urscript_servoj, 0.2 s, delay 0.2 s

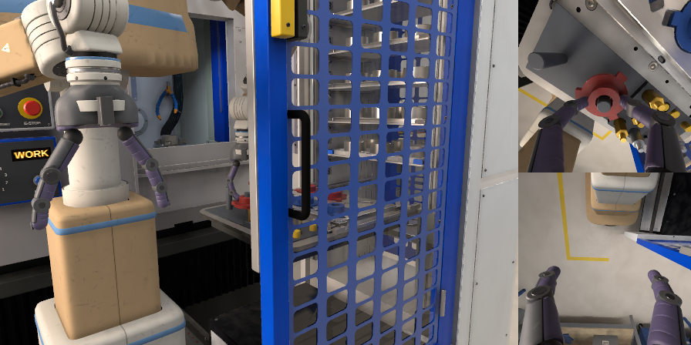R joints 22 -6 -44 93 25 -115 -70, 340 -65 183, 0 0 -100, 0 100 0, 126, tips 0 -74 146, 0 74 147. L joints -40 75 -56 121 10 -43 -64, -23 394 60, 0 0 -100, 75 66 0, 41, tips 0 29 145, 0 -29 146. Torso joints 736. Base. Camera 833 -186 304, -80 58 -17, 59 81 -2
servoj([0.3760, -0.1110, -0.7661, 1.6270, 0.4394, -2.0134, -1.2181]) # right
rq_move(0) # right
set_thumb([0.000, -0.074, 0.146]) # right
set_index([0.000, 0.074, 0.147]) # right
servoj([-0.7017, 1.3013, -0.9856, 2.1161, 0.1813, -0.7428, -1.1163]) # left
rq_move(172) # left
set_thumb([0.000, 0.029, 0.145]) # left
set_index([0.000, -0.029, 0.146]) # left
set_torso([0.736])
set_base([0.000, 0.000, 0.0000])

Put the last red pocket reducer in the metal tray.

servoj([-0.7831, 1.4441, -1.0105, 2.2867, 0.3231, -0.7801, -1.1447]) # left
rq_move(202) # left
set_thumb([0.000, 0.005, 0.137]) # left
set_index([0.000, 0.006, 0.132]) # left
